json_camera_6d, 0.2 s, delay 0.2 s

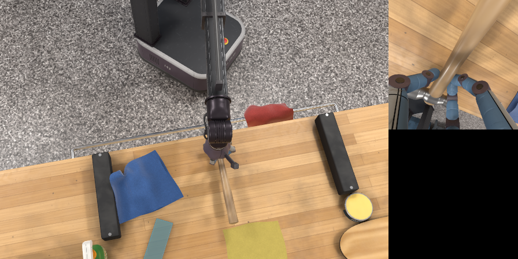R 75 95 1543, -1 36 93, -99 15 -7, 12, tips 0 -33 145, 5 0 147, -5 1 147. Camera 2419, 3 -37 -93
{"arm": {"position": [0.075, 0.095, 1.543], "rotation": [0.167, 0.921, -0.351, -0.986, 0.152, -0.068], "gripper": 0.012, "thumb": [0.000, -0.033, 0.145], "index": [0.005, 0.000, 0.147], "middle": [-0.005, 0.001, 0.147]}}

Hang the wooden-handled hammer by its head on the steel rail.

{"arm": {"position": [0.069, 0.065, 1.547], "rotation": [0.012, 0.894, -0.448, -0.983, 0.094, 0.160], "gripper": 0.034, "thumb": [0.000, -0.007, 0.133], "index": [-0.030, -0.017, 0.114], "middle": [0.030, -0.017, 0.113]}}
